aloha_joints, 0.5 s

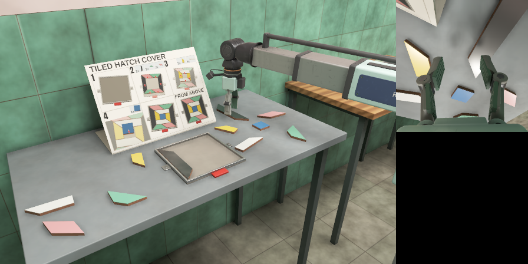R joints 77 93 137 137 0 -93 -16, 219 -713 892, 1 0 -100, -88 -48 -1, 55. Torso joints 595. Base. Camera 930 160 1384, -47 -75 -47, -84 55 -3
[1.340, 1.618, 0.137, 0.137, 0.008, -1.618, -0.271, 0.58, 0.595, 0.000, 0.000, 0.000]

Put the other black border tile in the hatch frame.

[1.396, 1.597, 0.157, 0.157, -0.001, -1.593, 0.137, 0.58, 0.595, 0.000, 0.000, 0.000]
